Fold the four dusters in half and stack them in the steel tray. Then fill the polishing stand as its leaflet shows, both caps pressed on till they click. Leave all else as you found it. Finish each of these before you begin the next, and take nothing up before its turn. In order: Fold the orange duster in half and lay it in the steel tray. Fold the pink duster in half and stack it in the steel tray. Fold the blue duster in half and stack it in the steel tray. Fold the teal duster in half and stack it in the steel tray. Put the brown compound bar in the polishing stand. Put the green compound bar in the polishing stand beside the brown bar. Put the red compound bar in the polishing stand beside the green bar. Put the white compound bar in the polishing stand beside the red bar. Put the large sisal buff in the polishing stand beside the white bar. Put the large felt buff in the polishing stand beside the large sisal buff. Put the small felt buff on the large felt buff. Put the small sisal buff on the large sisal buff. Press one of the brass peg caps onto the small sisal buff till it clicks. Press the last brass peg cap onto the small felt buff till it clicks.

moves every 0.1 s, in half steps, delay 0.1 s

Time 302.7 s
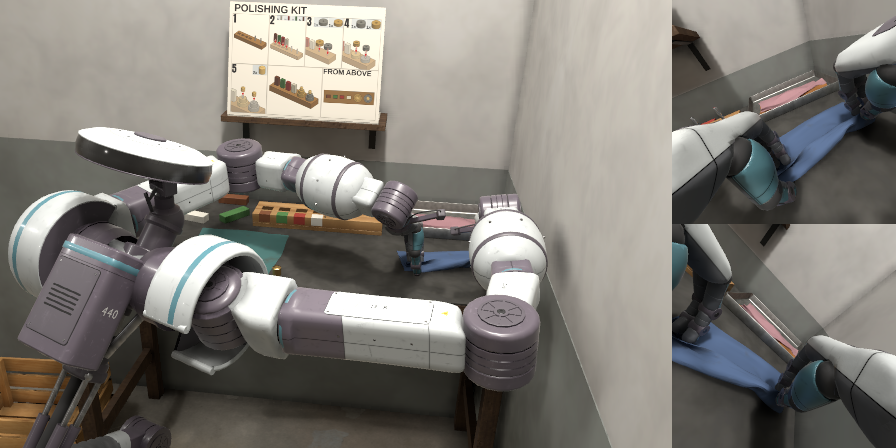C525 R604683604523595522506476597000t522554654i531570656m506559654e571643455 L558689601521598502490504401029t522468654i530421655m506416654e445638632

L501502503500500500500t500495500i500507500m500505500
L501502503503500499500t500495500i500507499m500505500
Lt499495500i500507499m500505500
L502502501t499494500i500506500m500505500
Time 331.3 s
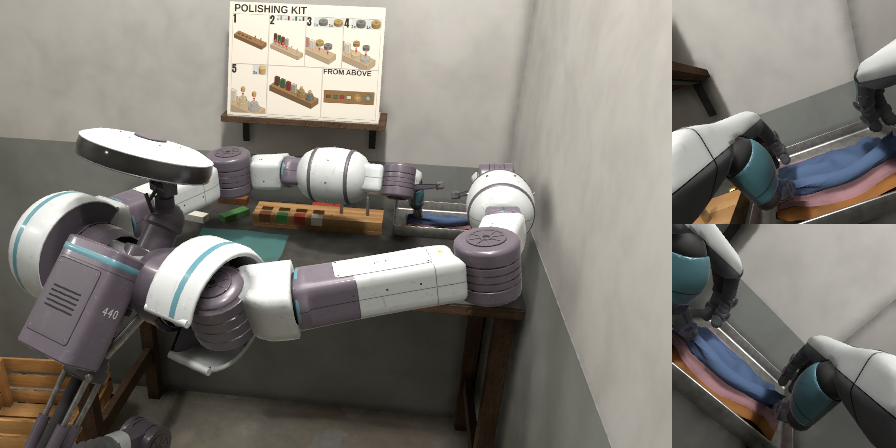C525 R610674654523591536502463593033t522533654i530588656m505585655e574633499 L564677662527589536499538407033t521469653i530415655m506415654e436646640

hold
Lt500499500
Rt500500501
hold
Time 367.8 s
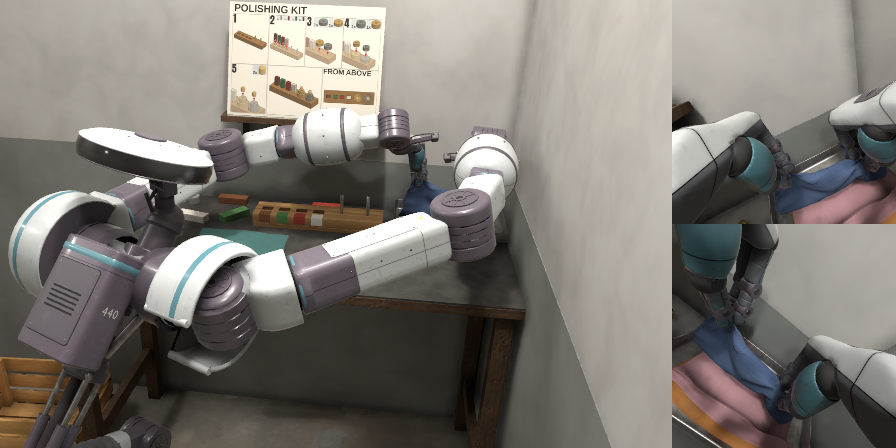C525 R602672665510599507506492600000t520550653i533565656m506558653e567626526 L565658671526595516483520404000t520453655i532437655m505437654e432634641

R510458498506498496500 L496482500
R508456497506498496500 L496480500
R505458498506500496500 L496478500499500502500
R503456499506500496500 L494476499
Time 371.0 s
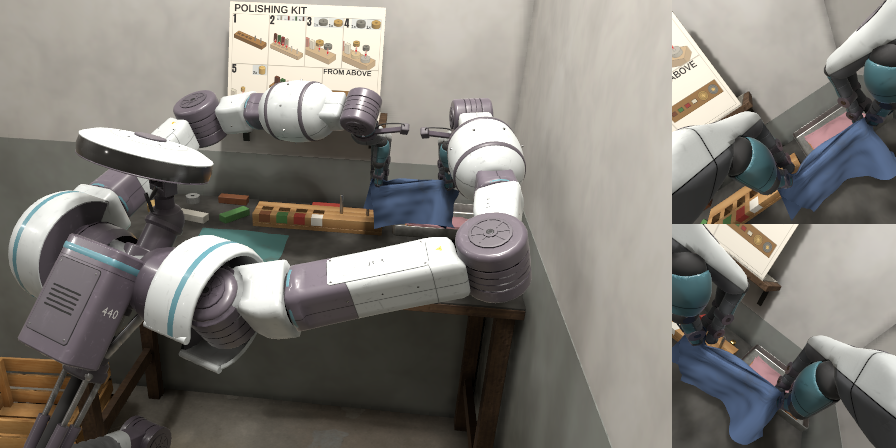C525 R575643623505599512502488599000t520550653i533565656m506559653e571620481 L533643628507599511480512403000t520453655i532437655m505437654e419611642

R470512471495500504500 L467508472497498505500e487484500
R469510473495500504500 L467508472495500504500e479468496
R469510473496500503500 L467510472495500504500e484474496
R470510476496500503500 L470510476497500505500
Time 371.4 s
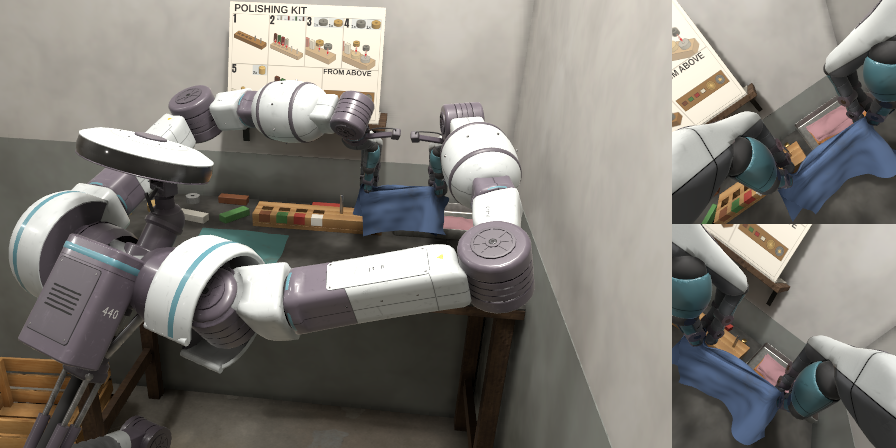C525 R569645617503600509503490600000t520550653i533565656m506559653e571621476 L526644622505599509480510402000t520453655i532437655m505437654e416607642

R475510478496500503500 L474510480497500505500
R483508485496500503500 L480508485
R487504491 L485506490498500504500
R493502496
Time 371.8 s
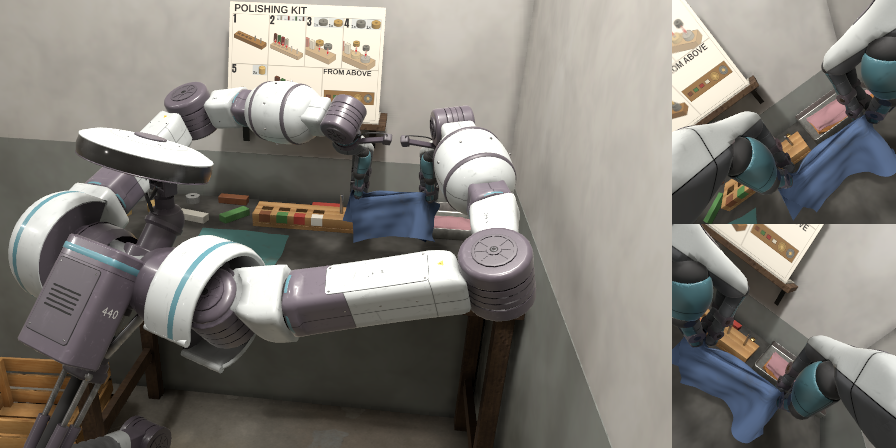C525 R563647612501600507503493600000t520551653i533565656m506559653e571622472 L520646617502600507480508402000t520453655i532437655m505437654e414606643

hold
hold
R502500501
hold
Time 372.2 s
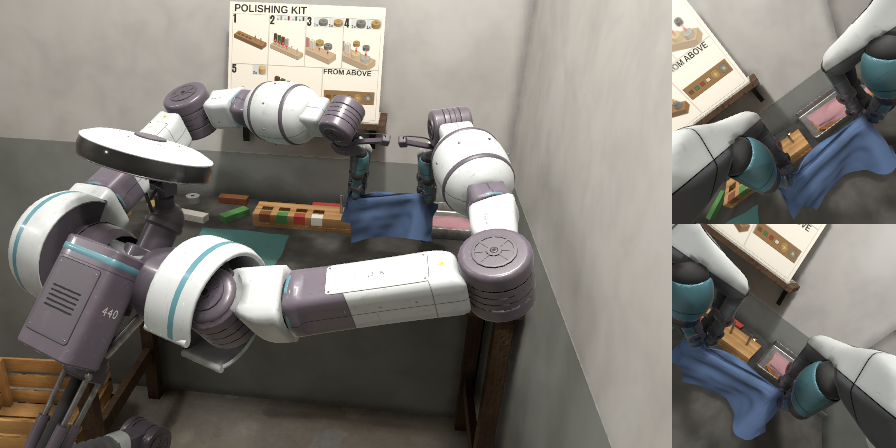C525 R562647612501600507503493600000t520551653i533565656m506559653e571622472 L519647617501600507480507402000t520453655i532437655m505437654e413606643

hold
hold
hold
hold
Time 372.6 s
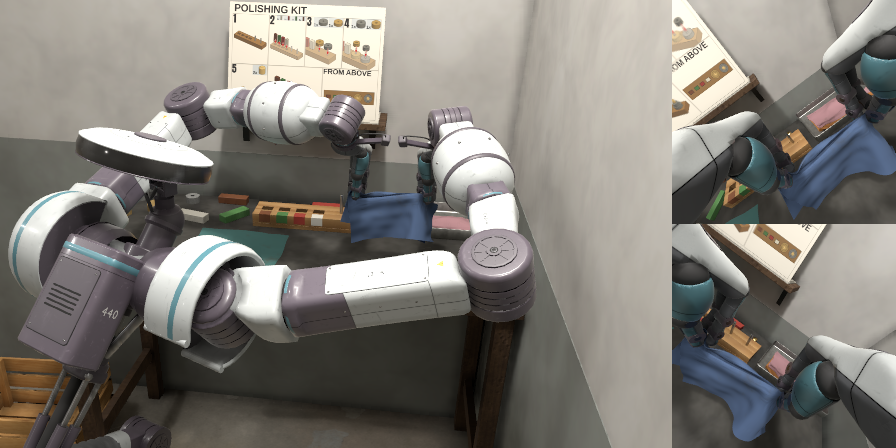C525 R562647612501600507503493600000t520551653i533565656m506559653e571622472 L519647617501600507480507402000t520453655i532437655m505437654e414606643

hold
hold
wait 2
R500500491 L499500488
R499502479499500502500 L498502479
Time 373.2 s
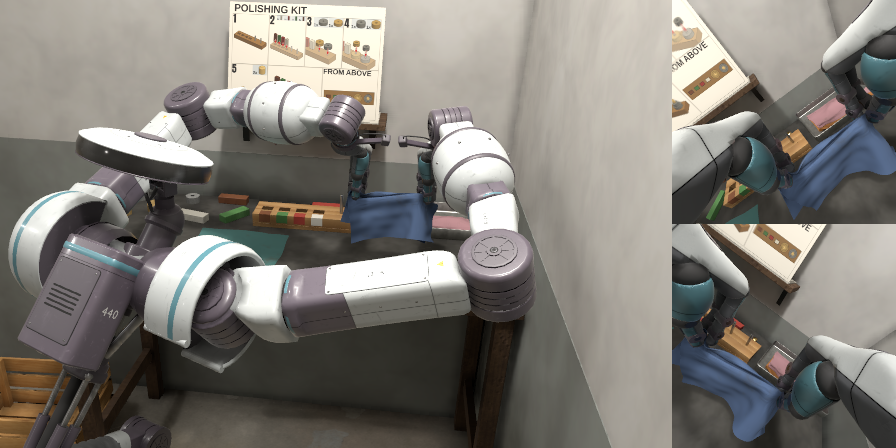C525 R562647612501600507503493600000t520551653i533565656m506559653e571622472 L519647617501600507480507402000t520453655i532437655m505437654e414606643

R499504468 L497504467498500499500e502476487
R497508462497500501500 L497508462e501462480
R496512464496498500500 L497512462497500501500e504472484
R498516470 L499518468e514496491
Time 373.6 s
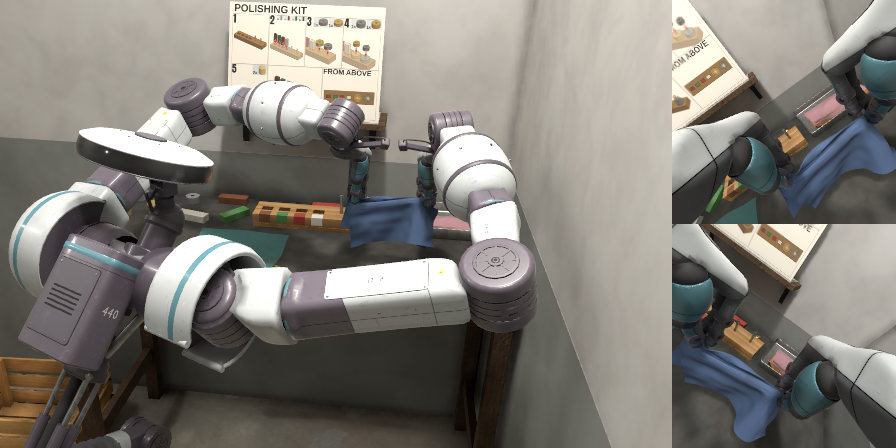C525 R561648606501600506503494600000t520550653i533565656m506559653e571625467 L519648610502600506480506402000t520453655i532437655m505437654e414602640

R500522482496500503500 L501522480496500500500e512510499
R501526494495500502500 L500528491495500502500
R500532504493500501500 L499534506495500502500
R501538516493500501500 L501538516493500501500
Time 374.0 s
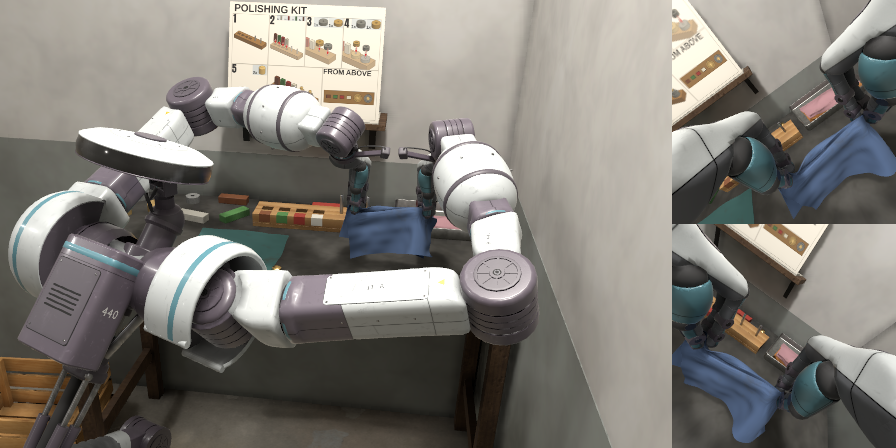C525 R560652601500600503502497600000t520550653i533565656m506559653e570627464 L518652605501600503480504402000t520453655i532437655m505437654e416603640

R502536523 L502534523
R502528526496500500500 L503528529496500500500
R504520531 L504520531497500501500
R503516538497500501500e505494539 L501518537497500501500e485512512
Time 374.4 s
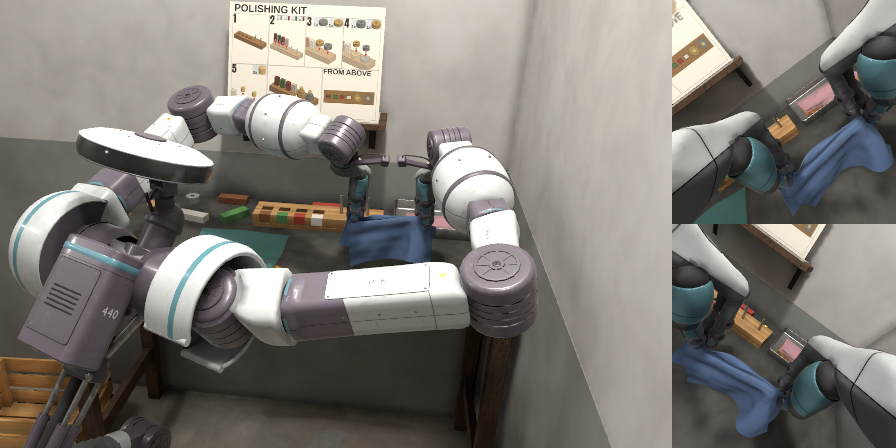C525 R561660605500600499502501600000t520550653i533565656m506559653e571626468 L519659610500600500480500402000t520453655i532437655m505437654e415609643

R504516540 L501516541497500501500e479510514
R505516543498500499500 L505514543e482512513
R503514542 L506514541e487514511
R504510540 L504512540e485514512
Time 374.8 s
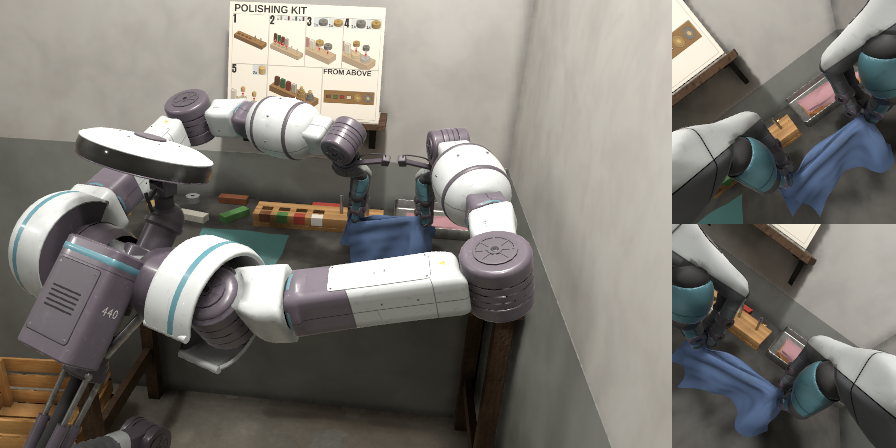C525 R562663613499600497502503600000t520550653i533565656m506559653e572625477 L520663618499600497480497402000t520453655i532437655m505437654e412611646

R505510539503500499500 L502510539503500499500e486508509
R505512539504500500500 L503512538e486508509
R505510539507500499500 L505508539505500498500e487504507
R505508539507500499500 L504508540507500499500e491502504
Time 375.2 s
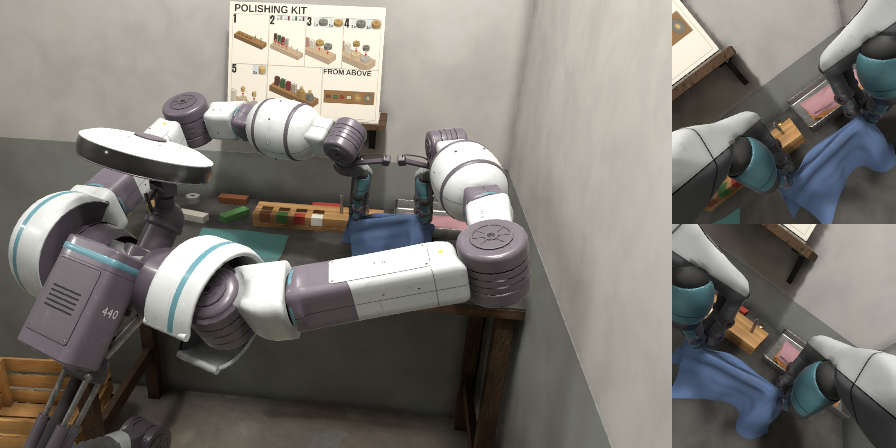C525 R562666622499600498502502600000t520550653i533565656m506559653e572623484 L521666627500600499480499402000t520453655i532437655m505437654e410614648

R503508538506500501500 L502508539507500499500
R505506539507500499500 L502506539507500499500
R506504541514500498500 L504504540513500496500
R503506538522500500500 L504506536521500495500
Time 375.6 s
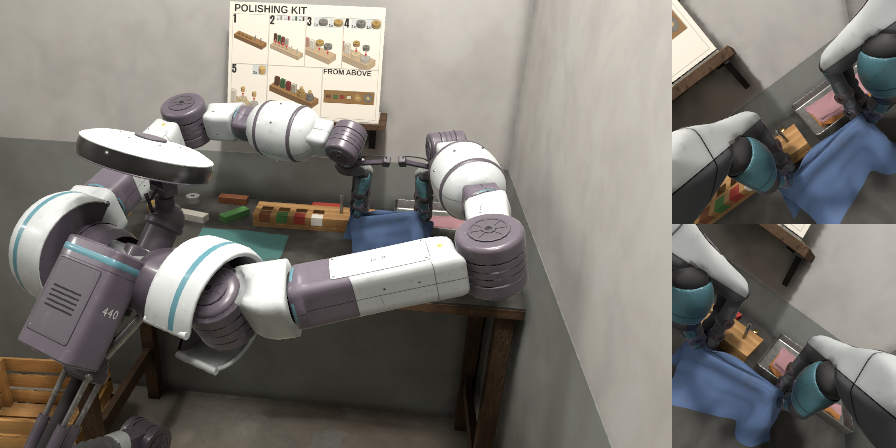C525 R564667631500600503502497600000t520550653i533565656m506559653e572623490 L522667635500600503480503402000t520453655i532437655m505437654e408615649

R504518518524500501500 L502518519522500496500
R504530497522500500500 L501530498521500495500e509498496
R499528479 L498528481514500498500
R496518469506500501500 L496518469
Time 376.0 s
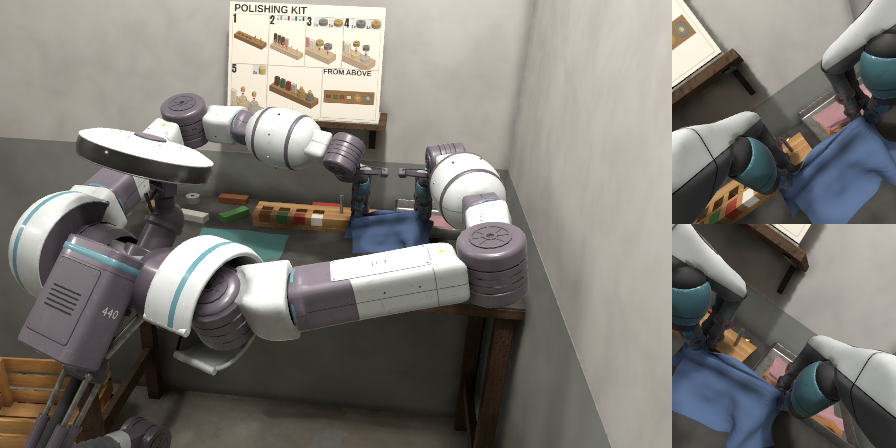C525 R564671636500598518502482598000t520550653i533565656m506559653e573627487 L522671641504598518481518404000t520453655i532437655m505437654e408614649

R495512461 L494512463500500500500
R496514460500500500500 L494514459
R498518461496500500500 L498518461497500501500
R496522464 L498522465495500502500e513508497
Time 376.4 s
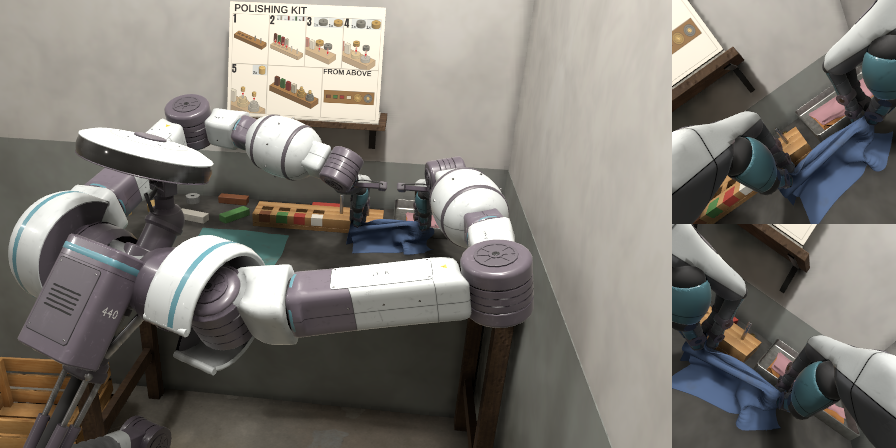C525 R563674629500598521502479598000t520550653i533565656m506559653e573631478 L521674633505598520481521404000t520453655i532437655m505437654e411615648

R498526470493500501500 L497526471494500504500e513508497
R496528473491500500500e500512487 L496528473492500503500e508512502
R498528479491500500500 L498528479490500502500e505516503
R500528482490500502500 L498528483490500502500
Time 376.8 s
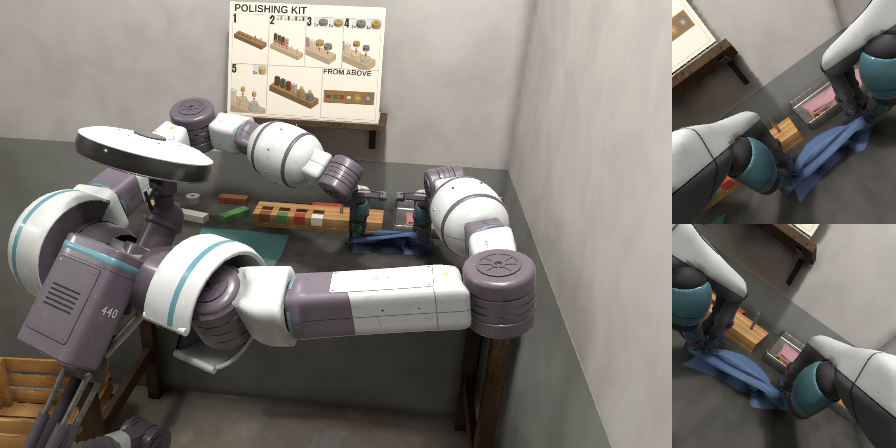C525 R562679621500599516502484599000t520550653i533565656m506559653e573632473 L521679626503599516481516403000t520453655i532437655m505437654e414617647

R499518488493500501500 L499518488493500501500
R497512492496500500500 L497514492
L498506495497500501500
R501502498 L501504498
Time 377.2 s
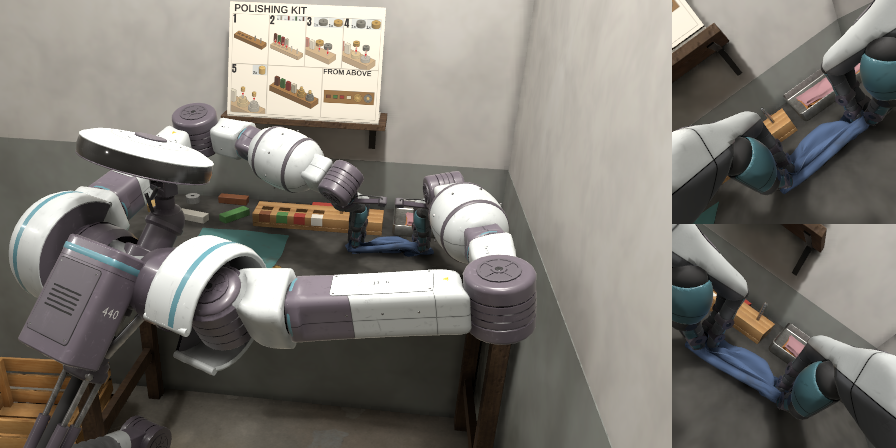C525 R562684618500599511502489599000t520550653i533565656m506559653e573634473 L520684623503599511481511403000t520453655i532437655m505437654e414621648

hold
hold
R500496500 L498496499
R500492500498500499500t503514494i497488495m500502499 L498492499t503480493i497510496m501502498
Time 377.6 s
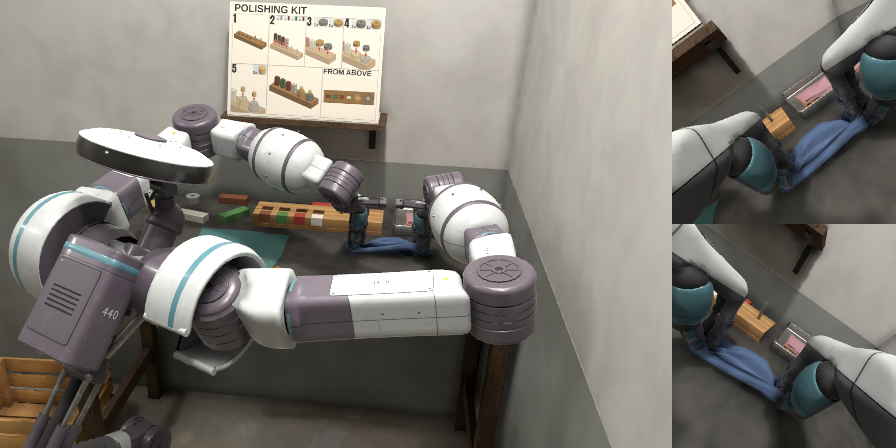C525 R562685618500599511502489599000t520550653i533565656m506559653e573634473 L521685623502599510481510402000t520453655i532437655m505437654e414621648

Rt502497499i498505499m500509500 Lt502498497i498493500m501489500
R500498500t502481501i499519500m500524502 Lt502514499i499479500m501481501
Rt502477501i499521500m500521502 Lt503519499i500478500m500484499
Rt501480501i498519499m500518501 Lt501520500i500480499m500485500
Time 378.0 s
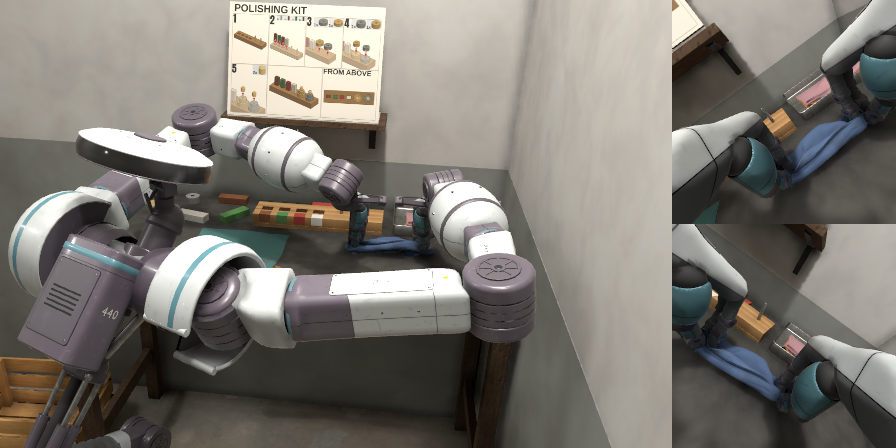C525 R562683618500599510502490599002t521547652i531570655m506568653e573633473 L520684623502599510481510402004t521454653i530431655m506427654e414621648

Rt500492500i499508499m500509500 Lt500509500i500492499m500492500
Ri499502499 Lt500502500
Ri500499500 Li500501500m500499500
hold
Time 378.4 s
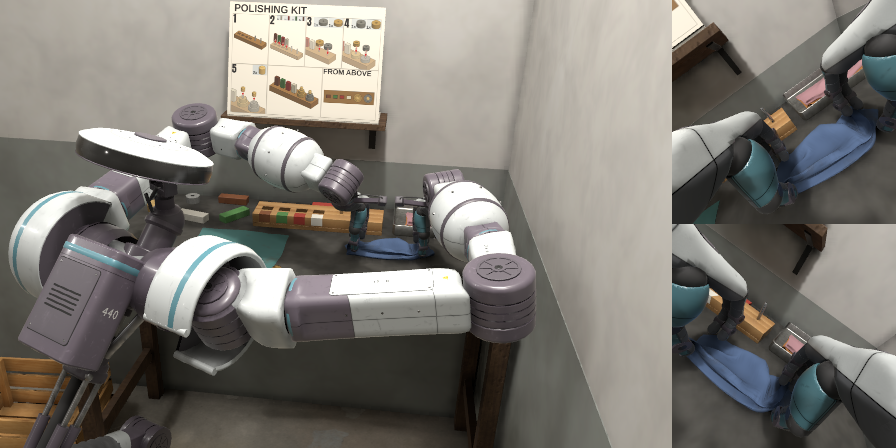C525 R562683618500599510502490599038t521528653i530588654m506587654e573633473 L520684623502599510481510402039t522472653i530412654m506413654e414621648

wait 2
R500492500 L500492500
R500484500 L500482500
R499472497497502501500 L499472497497498501500
R501466494496504500500 L498466495496498500500
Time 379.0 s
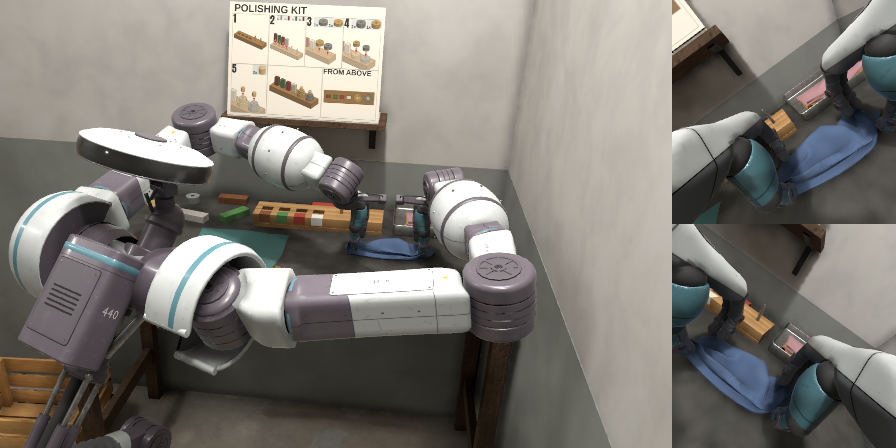C525 R562682618500599510502490599038t521529653i530587655m506587654e573633473 L520682623502599510481510402037t522471653i530413654m506413654e414620648

R505460491494504499500e499490502 L497462492496498500500e496478494
R504458488494504499500e498488499 L497460489495496502500e500474491
R505460482496504500500 L497458485496494503500
R506464479497506501500 L497464480497494501500
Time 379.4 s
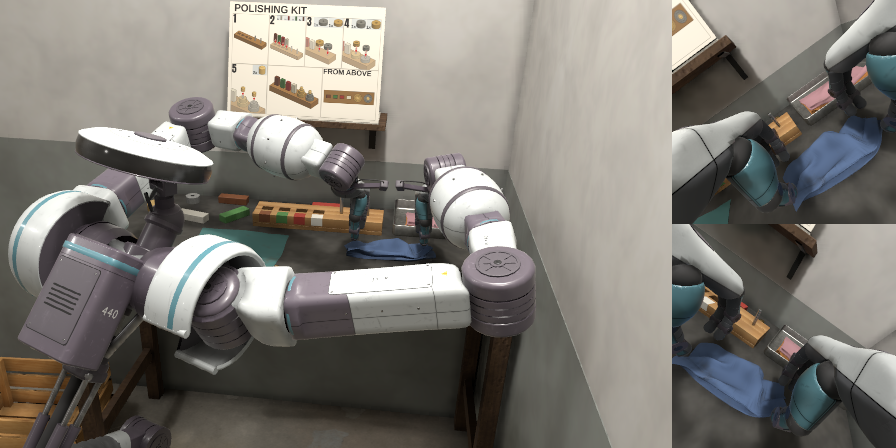C525 R563674616501600506505494600038t521529653i530587655m506587654e573630473 L520674621502600507483507402037t522471653i530413654m506413654e414616647

R508470475499506502500 L497470476498494499500
R507476474500506500500 L497474476500494500500
R505482478 L496482478
R504488484500504500500 L497488485500498500500
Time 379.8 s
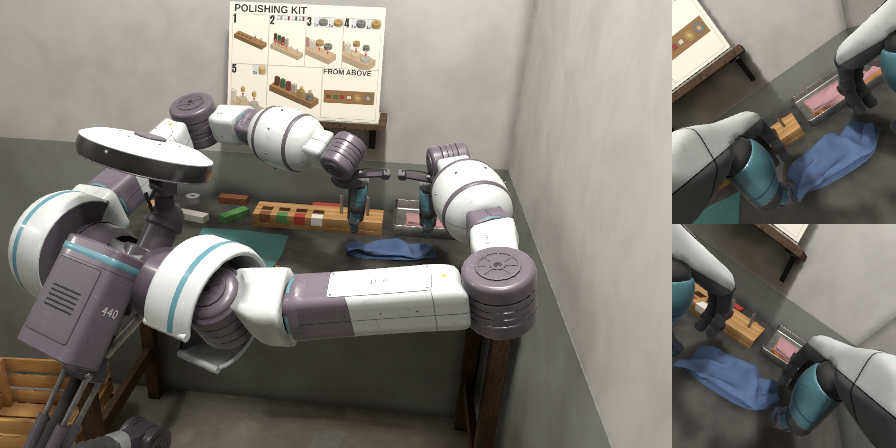C525 R564667611500600506510494599038t521529653i530587655m506587654e572629469 L519667616501600505487505401037t522471653i530413654m506413654e415613645

L499496493500498500500
hold
hold
R500500500
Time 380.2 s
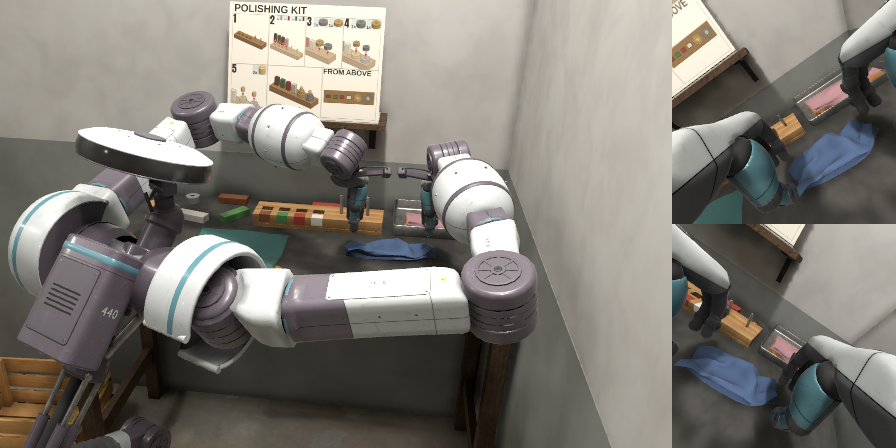C525 R565665609500600506511494599038t521529653i530587655m506587654e572629467 L518665614501600506489506401037t522471653i530413654m506413654e416612644

Rt500503500i500499500m500498500 Lt500499500i500501500m500501500
R499502506t500506500i500495500m500495500 L500502504t500495500i500504500m500505500
R500504513502498501500t500509500i500492500m500492500 L501504512502502501500t500492500i500508500m500508500
R499508524503496499500t500511500i500489500m500490500 L499508520504504500500t500490500i500510500m500510500
R498510530505496498500t500510500i500490500m500489500 L501510525505504498500t500490500i500511500m500511500
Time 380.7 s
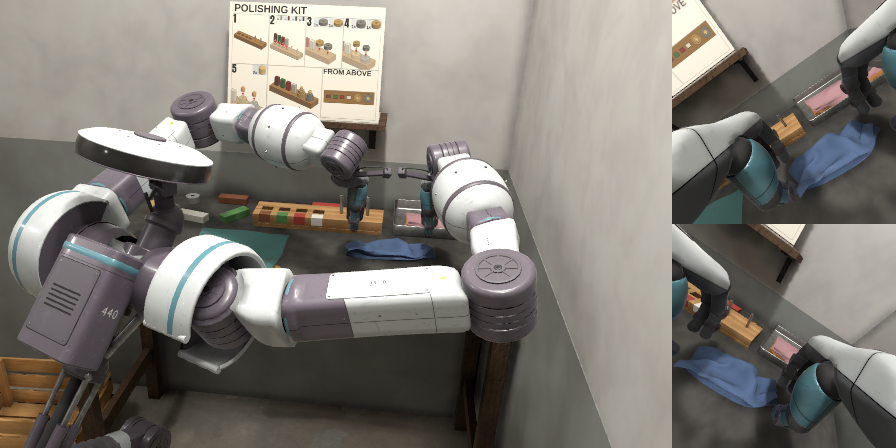C525 R564666610500600506511494599028t521534653i530582655m506583654e572629468 L518666615501600506488506401029t522467653i530417654m506417654e416612644

R498514535507496499500t500505498i500497499m500498499 L501514530505504498500t500499500i500501500m500501500e488500505
R497518537507496499500t500499500i500499500m500499500 L499518533507504499500t500492498i500505498m500503499
R497522537507494499500t500501500i500498500m500498500 L500520531507504499500t499500500i500502500m500502500
R496522534507494499500t500504500i500497500m500498500 L499524529507506499500t499498500
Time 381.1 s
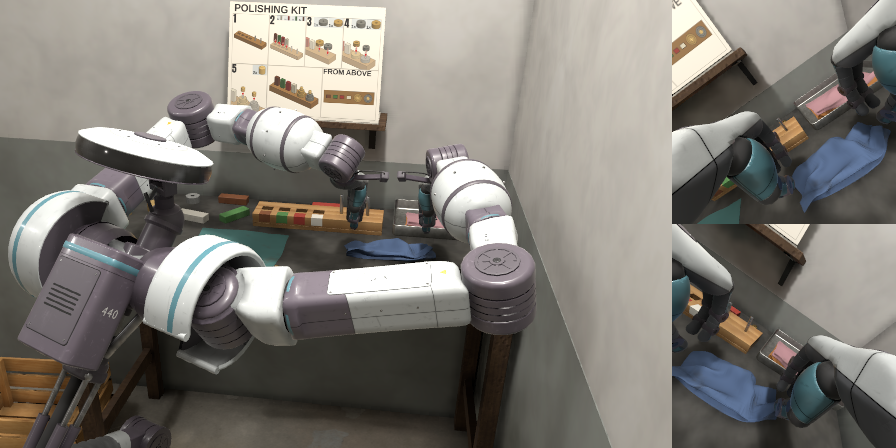C525 R564669618501599510508490599013t522542652i530575654m506575654e572629473 L519669621502599511485511402015t522460653i530425654m506424654e413613646

R498526530507496499500t501513496i500492497m500495498 L500526527507506499500t500499501i500501501
R497526528507496499500t500501500i500499500m500499500 L501526525507504499500t501494499i500503499m500502499
R498528526509496500500t500502500i500498500m500499500 L502528523507504499500t500501500i500501500m500501500
R499532524509498500500t501506498i500495499m500498499 L501530521508502497500t500499500i500501500e496504503
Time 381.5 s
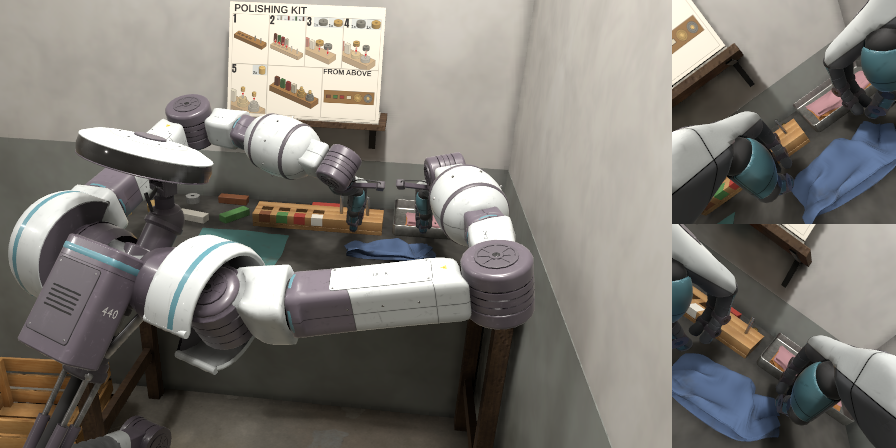C525 R563674625501599515503485599000t522549651i530569653m506571653e573629477 L519674628502599516481516403007t522456653i530428654m506428654e411615648

R498536521509498500500t500497501i500501501m500501501 L501534521508502497500t500494498i500505499m500502499e499506502
R497538519509500500500i500503501m500501501 L500536518510500498500t500501500i500499500m500499500
R499536511509500500500 L499536511t500501501
R500528504 L501530503504500497500m500499501
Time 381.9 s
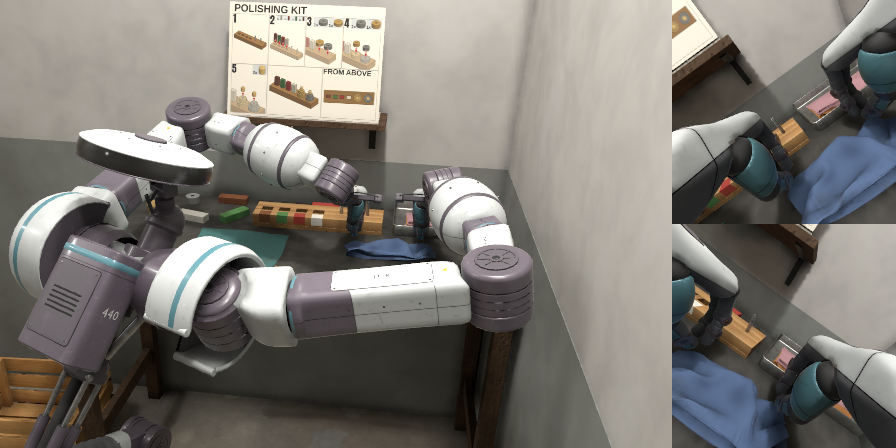C525 R563682630501598521502479598004t522547652i530570654m506572654e574633479 L519681632504598522480522404001t522452652i530431654m506429654e411617649

R500524500 L500524500503500499500
R498518499 L500518500
R500510500
L500502500
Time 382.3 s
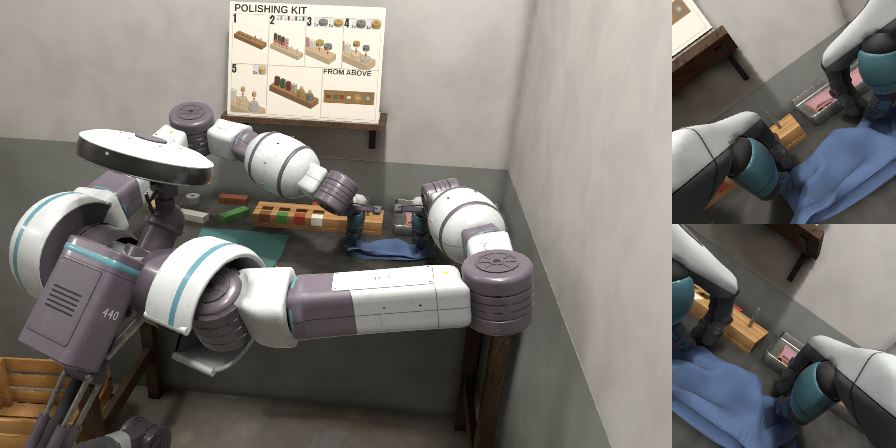C525 R563687630501597523502477597007t522544653i530572655m506572654e574634479 L519687633504597524481524405007t521456653i530428654m506428655e412621649

hold
hold
hold
R500504500 L500504500
R500510500 L500510500
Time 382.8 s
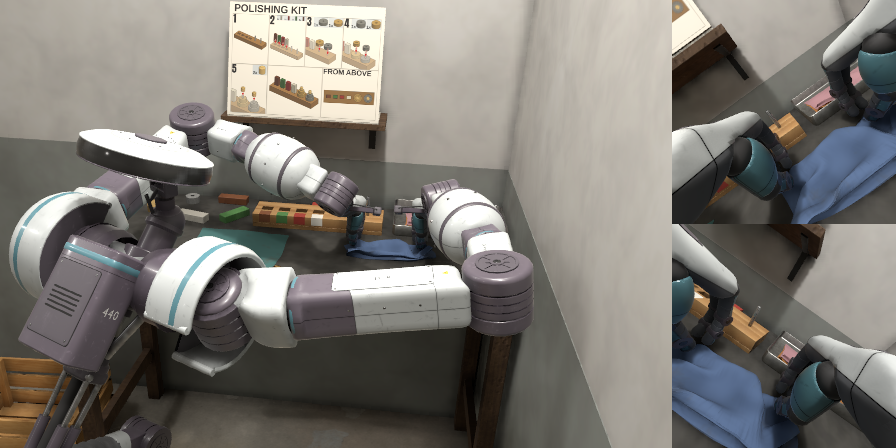C525 R563687631501597523502477597007t522544653i530572655m506572654e574634479 L519687633504597524481524405007t522456653i530428654m506428655e412621649

R500512500 L500512500
R499510502 Lt500501500
L501504503
R502506501 L501504503t499502500
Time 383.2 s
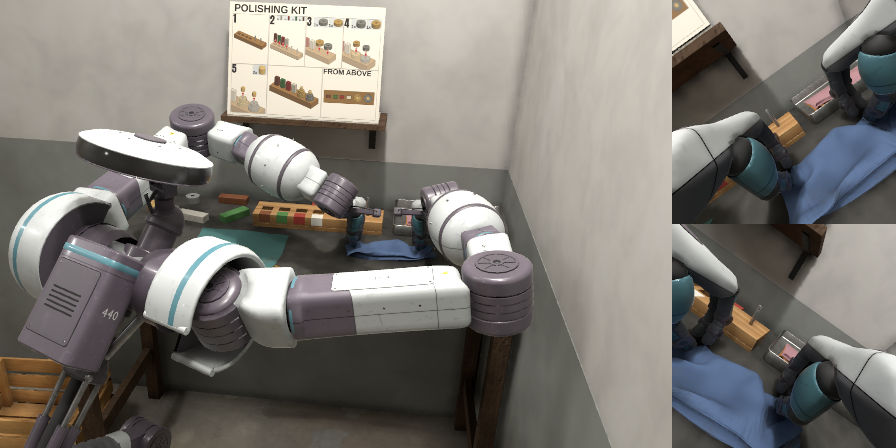C525 R563688630501597524502476597006t521545653i530572655m506572654e574635479 L519688632505597524481524405006t522454653i530428654m506428655e412622649

R502506501t500498501 Lt499502500
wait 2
R503506504 L501504503t499502501
R508506506t500497501 L500504509
R512504508 L500504513t499502501
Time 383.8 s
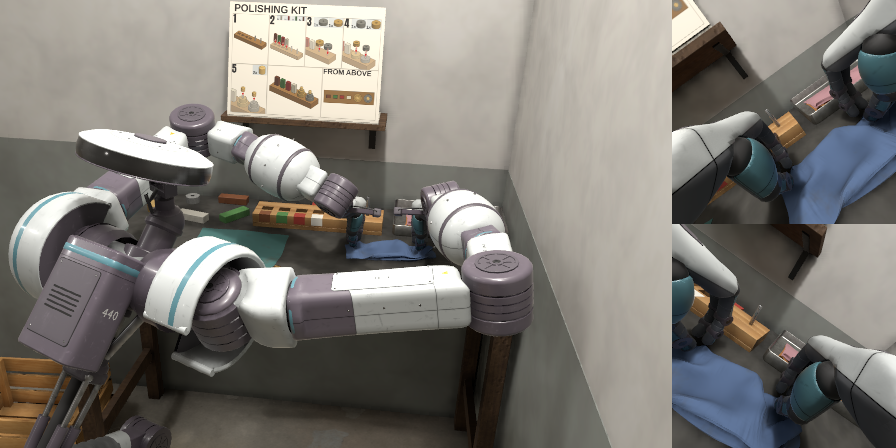C525 R563688630501597523502477597007t521545653i530572655m506572654e574635479 L519688633505597524481524405007t522455653i530428654m506428655e412622649

R514504512 L501504516
R516504513 L502502517
R514504512t498499500 L502502517
R514504512 L501502516
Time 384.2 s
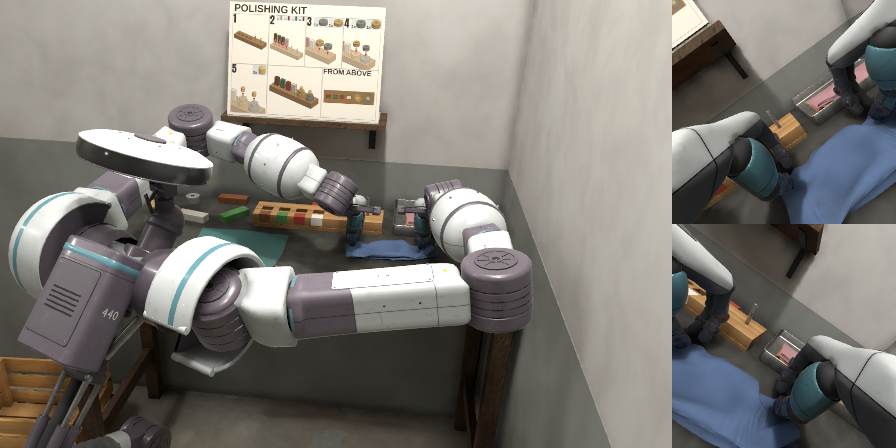C525 R565688632500597523502477597008t523543654i530572655m506572654e574634481 L519688635504597524481524405009t521457654i530428654m506428655e411622650

R515502510 L499500515t500499499
R515502510t497500499 L499500515
R514502512 L501502516t501499500
R514502512 L502504514
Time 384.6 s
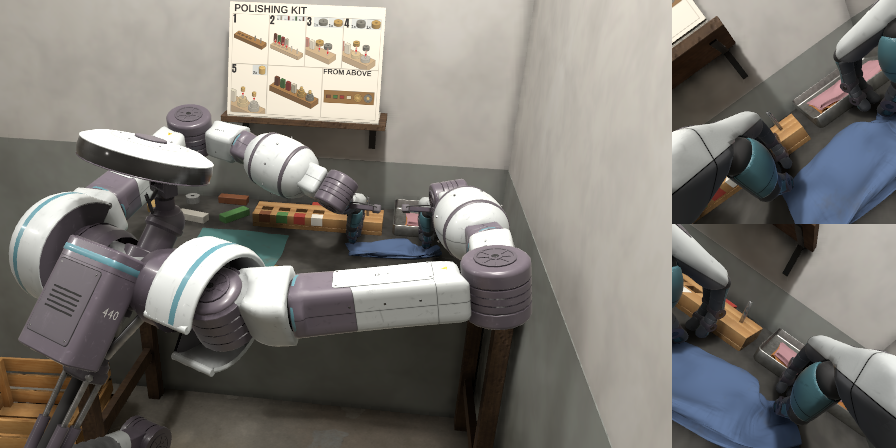C525 R568688634500597523502477597009t522543654i530572655m506572654e574634483 L519688639504597524481524405008t521457653i530428654m506428655e409622651

R512500511 L500504513
R513500509 L500504513
R512502511t500501500 L501504516
R511504510t501501500 L501502516t500499499
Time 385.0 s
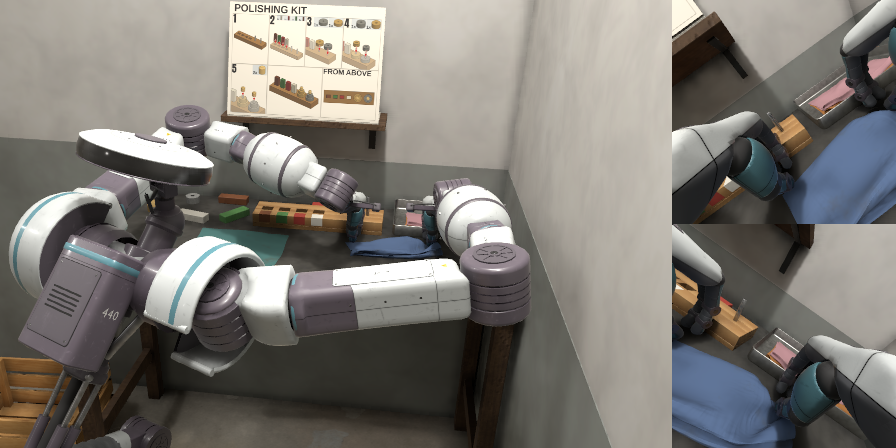C525 R571688636501597523502477597008t520543653i530572655m506572654e574634485 L519688641504597524481524405008t522457654i530428654m506429654e408623651

Lm500496501
L500504509m499493502
Rt501500500 Lm499491503
R503502504 Lm499489504
R503500504t501497501i500503500m499505501 Lt500503500i500497500m499484504
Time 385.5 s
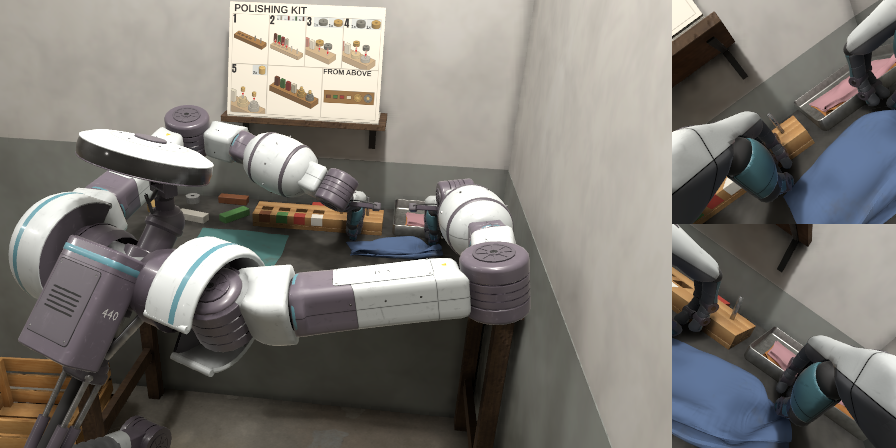C525 R572688637501597524502476597007t521544653i530572655m506571654e574634486 L519688642504597524481525405004t522456653i530428654m506435652e408623652

R501498503t500493501i500507500m499510501 L500500504t500507500i500494500m499479504
R500496500t500490500i500510500m499515500 L499498502t500510500i500491500m499473504
R499492497t500489500i500511500m500518500 L498492499498500499500t500511500i500489500m500469504
R499490497t500489500i500511500m500520500 L498490499496500498500t500511500i500489500m500465503
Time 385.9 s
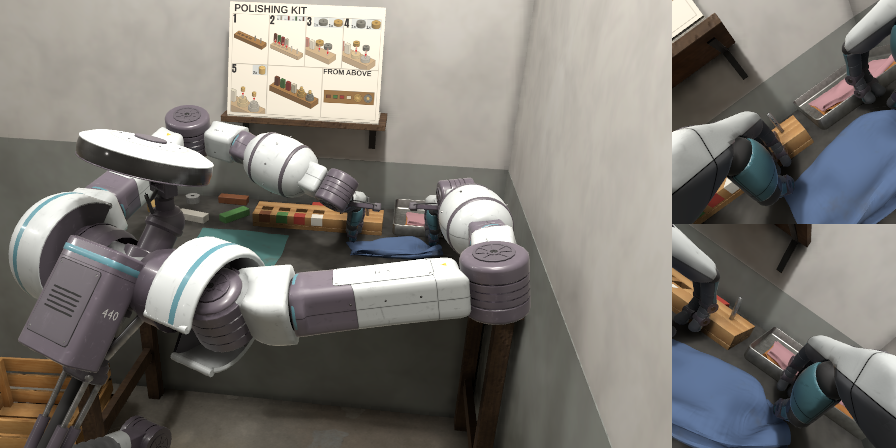C525 R572687637501597524502476597019t522538654i530578654m505577654e574633486 L519688641504597524481525405016t522462653i530422654m506429652e408623651

R499488497497502501500t500489500i500511500 L498486499496500500500t500511500i500489500m500465502e494488499
R500486496496502500500i500507500m500503500 L499486497493500501500m500466501
R498484495496500500500m500497500 L501488494m500476501
R498486490494500499500 L501488494493502501500m500484501
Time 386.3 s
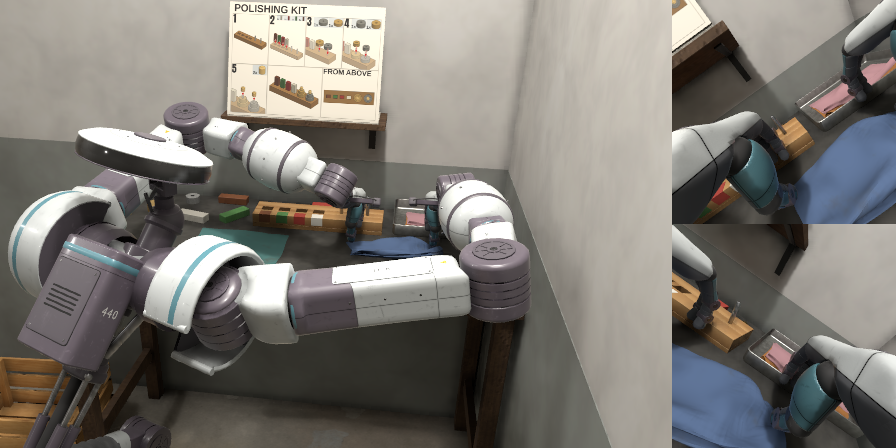C525 R572684636501597522503478597048t522526653i530591654m505596654e574631485 L519684639505597522481523404049t521474653i530409654m506401653e408621651

R499482488496500500500 L501482494492502503500m500490502
R499480488495500502500 L500482491492500503500m500495501
R498482486493500501500 L501480489493500501500m500509501
R498482486 L501480489m500518500
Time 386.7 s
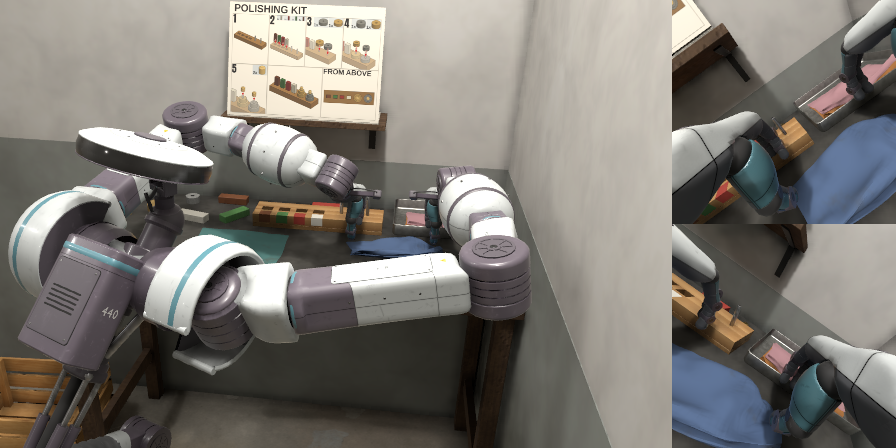C525 R572681634501598519503481598047t522524653i530591654m505592654e574630484 L519681637503598517481518404058t521476653i530408654m506387654e407620651

R498482486496500500500 L500482491496500500500m500519500
R498486486496500500500 L502486492495500502500e503488495
R498490490 L502490496
R499494493497500501500 L502492496m500502500
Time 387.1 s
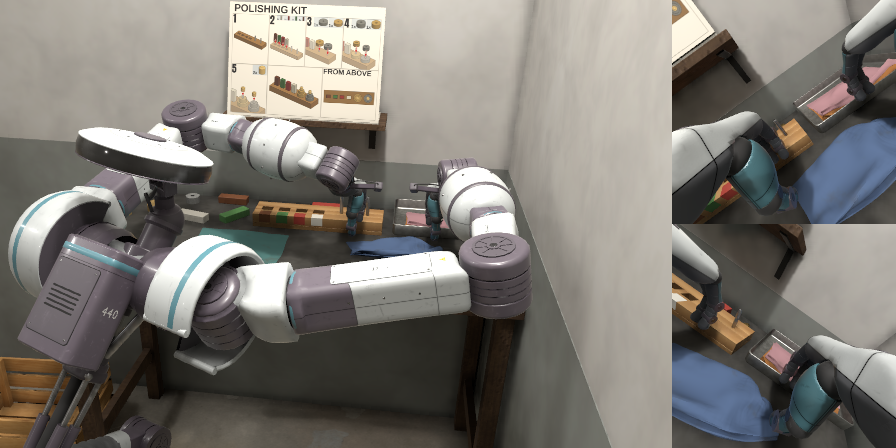C525 R572677630501599515503485599047t522524653i530592654m505592654e573628482 L519677635503599514480514403049t521476653i530408654m506406655e408619650

hold
hold
hold
R496500500t500502500 L500502500498500499500t500501500m500501500
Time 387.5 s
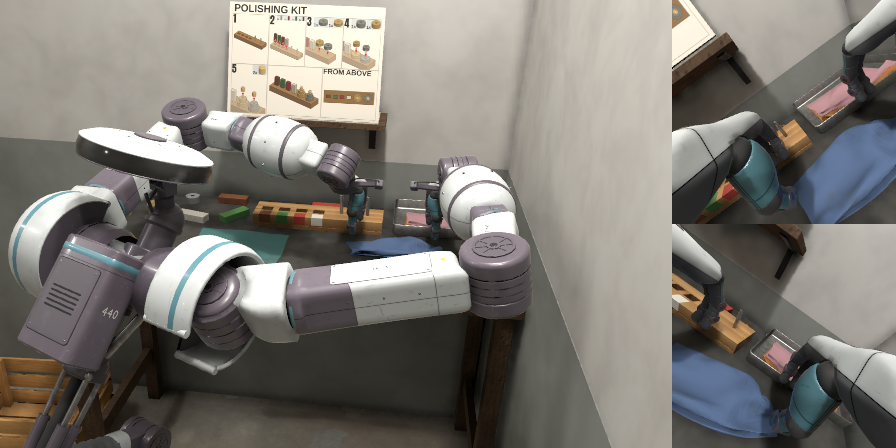C525 R571676629500599514503486599047t522524653i530592654m505592654e573628482 L519676635503599513480514403048t521476653i530408654m506408655e408618650

R491500500498498499500t500505500i500496500m500497501 L499504497497500501500t500497500i500503500m500504500
R485502499496498500500t500506500m500496501 L499506497496500500500t500496500i500504500
R481506497494500499500t500505500i500495500m500495500 L499508497495500502500t500501500i500500501m499500500
R479508498493500501500t499500500i500500501m500499500 L497510496493500501500t500496500i500502500m500502500
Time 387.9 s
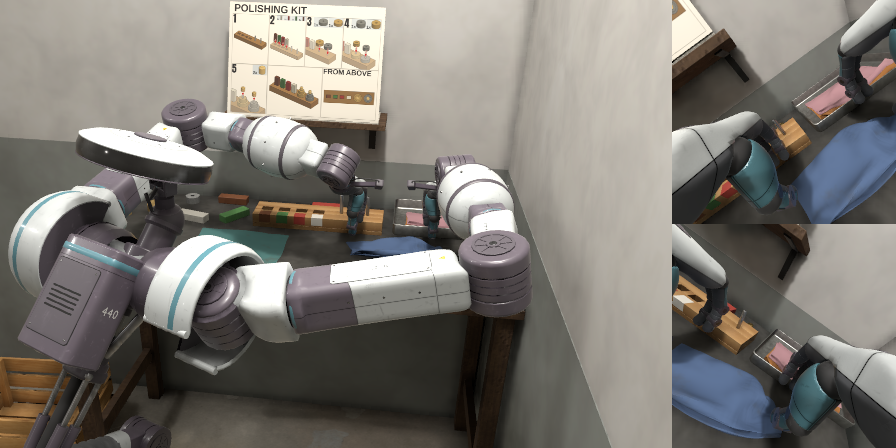C525 R569677629500599512502488599039t522529653i530588654m505589655e573627483 L519677634503599511480511403042t522474653i530411654m506411655e408619650

R479508498493500501500t500505499i500497499m500498499 L498512495493500501500t500500501i500501500m500501500
R480510499491500500500t500501500i500499500m500498500 L499514497493500501500t500498500i500503499
R483512498491500500500t500504499i500496499 L499516497492500503500t500491499i500508499m500503499
R487514500493500501500t501510498i500492499m500496499 L499518497t500499500i500501500m500499500
